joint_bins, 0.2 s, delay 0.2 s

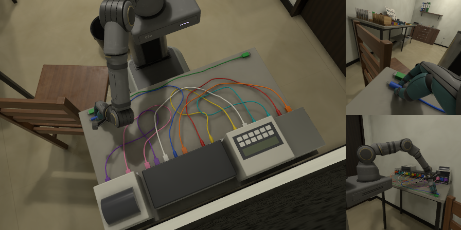R joints 33 68 7 68 130 -77 8, 386 -350 12, 0 -53 -85, -100 0 0, 1, tips 14 30 104, 13 50 105, 5 37 57. Torso joints 576. Base. Camera 845 -157 974, -34 8 -94, 37 93 -5

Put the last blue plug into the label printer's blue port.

130 117 128 141 128 130 129 1 128 126 129 127 130 129 128 128 128 128 128 128 128
